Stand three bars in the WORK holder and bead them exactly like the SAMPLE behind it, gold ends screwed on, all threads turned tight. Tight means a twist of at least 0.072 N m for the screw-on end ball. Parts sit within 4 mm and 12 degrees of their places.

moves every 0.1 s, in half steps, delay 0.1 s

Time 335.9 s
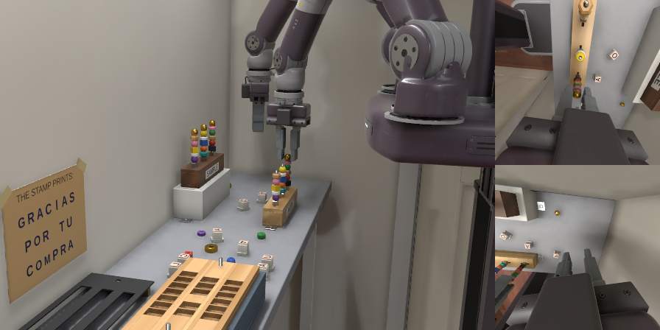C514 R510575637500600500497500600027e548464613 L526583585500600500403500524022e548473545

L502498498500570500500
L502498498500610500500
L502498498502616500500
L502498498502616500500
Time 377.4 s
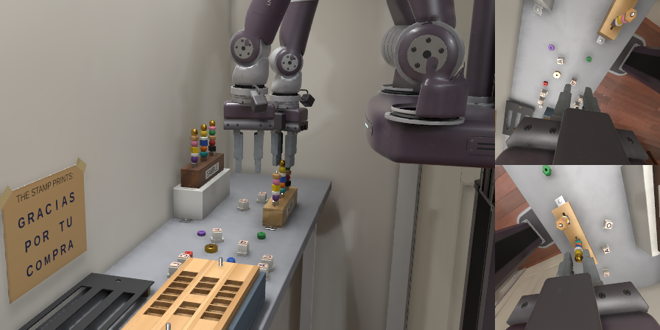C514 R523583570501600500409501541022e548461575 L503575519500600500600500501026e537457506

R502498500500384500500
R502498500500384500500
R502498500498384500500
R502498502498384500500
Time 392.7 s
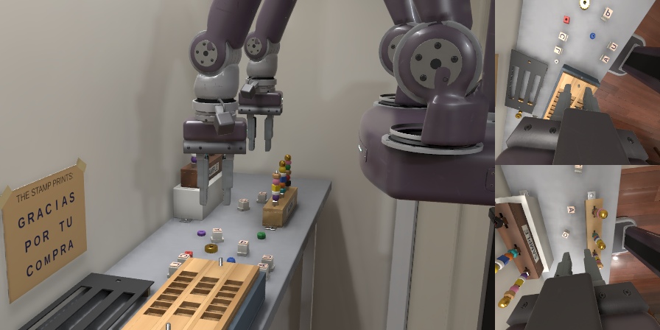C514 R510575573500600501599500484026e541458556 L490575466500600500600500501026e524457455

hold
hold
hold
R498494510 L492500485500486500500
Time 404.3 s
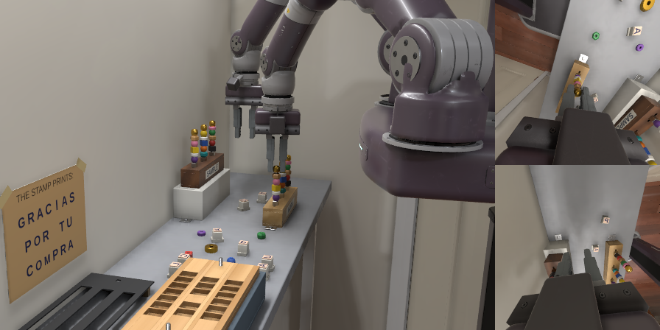C514 R501574611500600500599500484026e538470575 L518583554500600500400500506015e539483503

L504500497502598502500
L503500495502616500500
L503500495502618500500
L503500495502616500500
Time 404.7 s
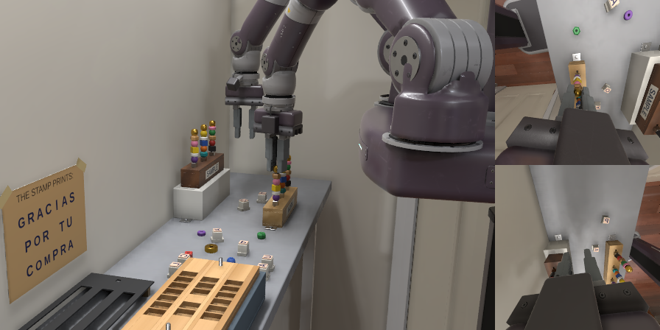C514 R501575611500600500599500484026e538470575 L518583554500600501427500569015e539483503

L503500495500616502500
L501500496500618502500
L501500496502618500500
L501500496502618500500
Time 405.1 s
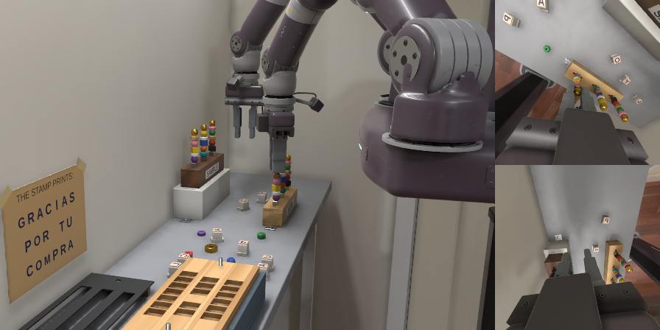C514 R501574611500600500599500484026e538470575 L518583554500600501496499600015e539482503

L501500496502618502500
L501500496500616502500
L501500496500616500500
L501500496502618500500
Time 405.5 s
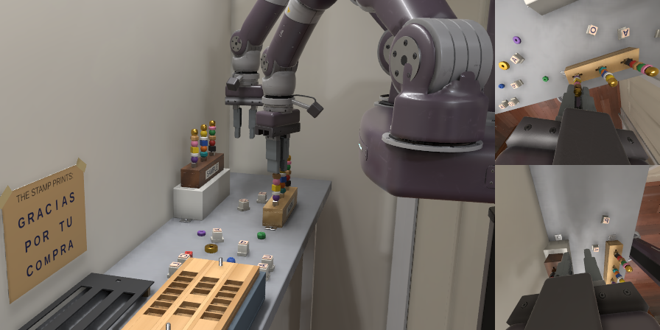C514 R501574611500600500599500484026e538470575 L518583554501600500582499557015e539483503

L499500496502618502500
L499500496502616502500
L500500498500616502500
L500500498500616502500
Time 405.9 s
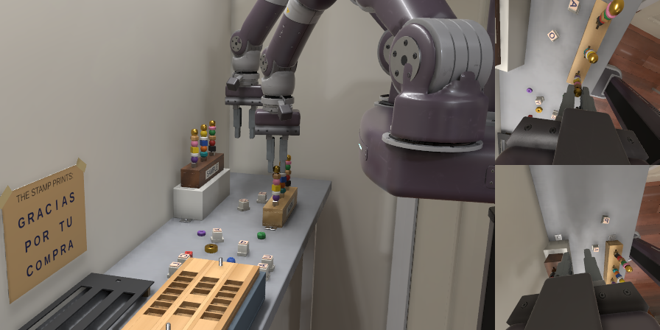C514 R501574611500600500599500484026e538470575 L518583553501600500598499482015e539483503

L502500498502618502500
L502500498502618500500
L500500498502616500500
L500500500502616502500
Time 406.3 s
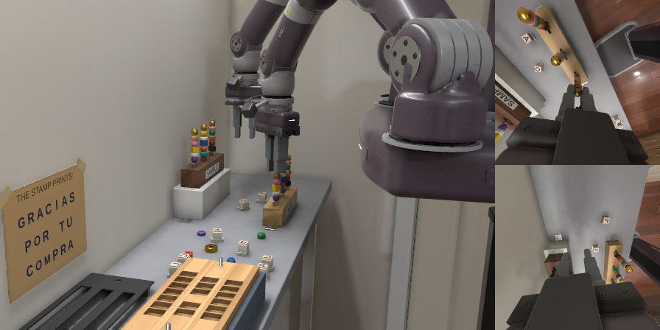C514 R501574611500600500599500484026e538470575 L518583554501600500547500412015e539483503

L502500500502616502500
L502500500502616502500
L502500500502608500500
L502500498502568500500
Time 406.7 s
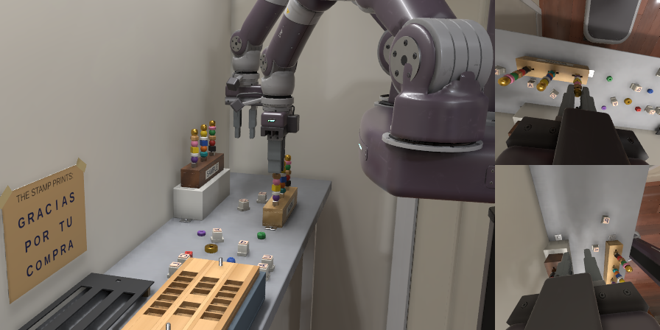C514 R501574611500600500599500484026e538470575 L518583554500600500462500408015e539483503

L502500498
hold
hold
L502500498500450500510
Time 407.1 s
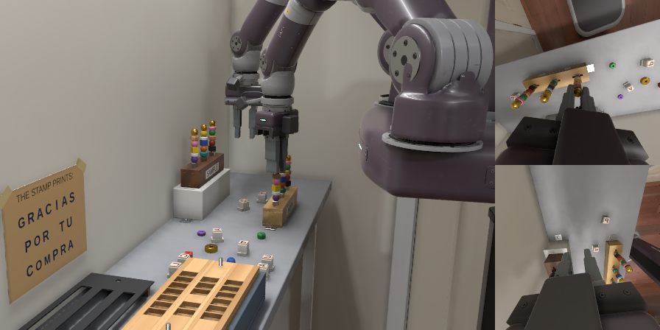C514 R501574611500600500599500484026e538470575 L518583554500600500436500423015e539483503

L502498498498400500507
L502498498498384500500
L502498498498384500500
L502498498498384500500
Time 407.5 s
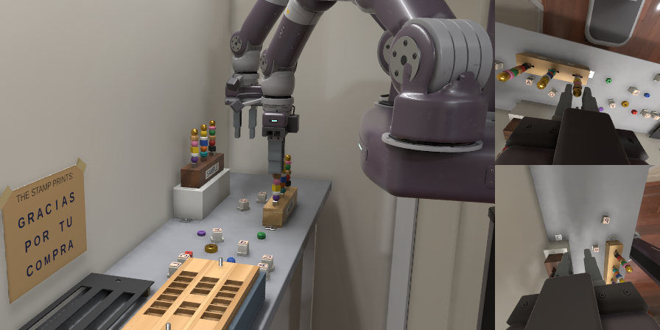C514 R501575611500600500599500484026e538470575 L518583554500600500490500401022e539483503

L502496498500384500500
L502498498500384500500
L502498498498382500500
L502498498498382500500
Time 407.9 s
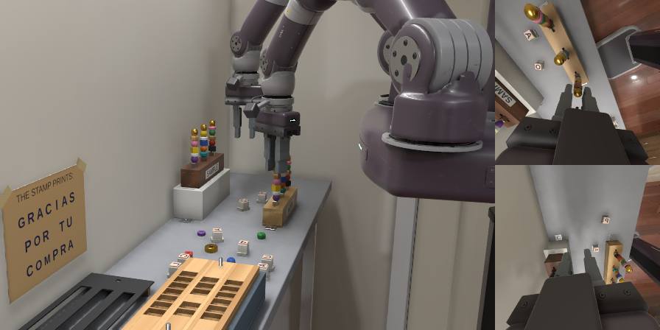C514 R501574611500600500599500484026e538470575 L518583554500600500578500438022e539483503

L502498498498384500500
L504498497500384498500
L504496497500384500500
L502496498498384500500
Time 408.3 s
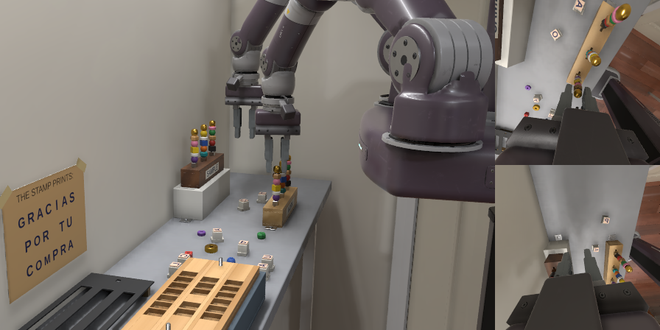C514 R501575611500600500599500484026e538470575 L518583554500600500599500511022e539483503

L502498498498384500500
L502498498500384500500
L502498498500384500500
L502498498500384500500
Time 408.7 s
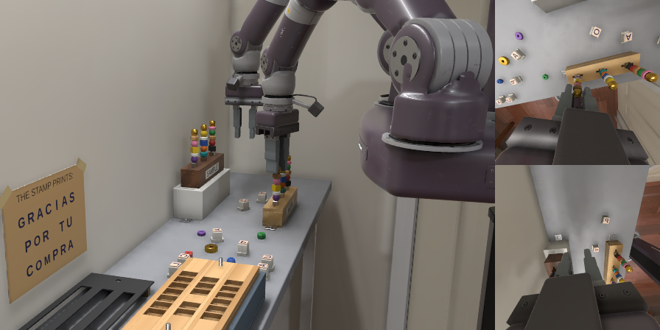C514 R501575611500600500599500484026e538470575 L518583554500600500544500590022e539483503

L502498498500384500500
L502498498500384500500
L502498498500384500500
L502498498500384498500
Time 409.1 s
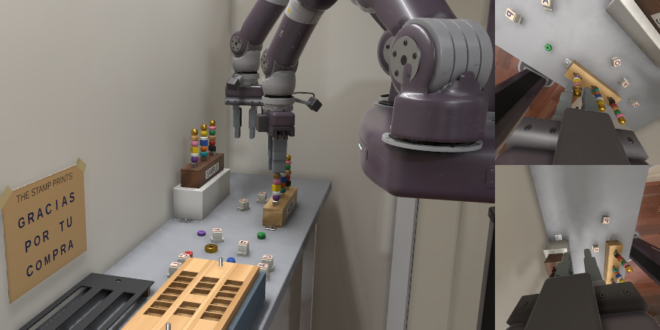C514 R501574611500600500599500484026e538470575 L518583554500600500468500595022e539483503

L502498498498382498500
L502498498498382500500
L502498498500400502489
L502498498500484500500
